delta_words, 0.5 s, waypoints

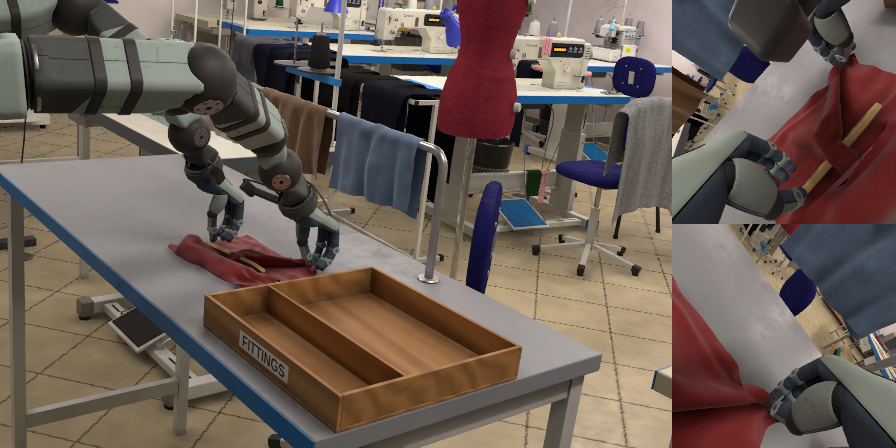R 7 509 1404, 0 100 0, 75 0 66, 0, tips 13 37 102, 18 48 105, 3 46 104, -11 43 102. L -158 496 1461, -10 99 -11, -67 -15 -72, 18, tips 13 -24 105, 18 -54 105, 3 -54 105, -10 -55 102. Base. Camera 1354, 3 30 95, 100 -9 0

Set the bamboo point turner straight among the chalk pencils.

R right 0 open 1t501508497i500494498m500499499r500500500 L right 3 down 19 near 2t500500500i500500500m500500500r500500500 B500500500
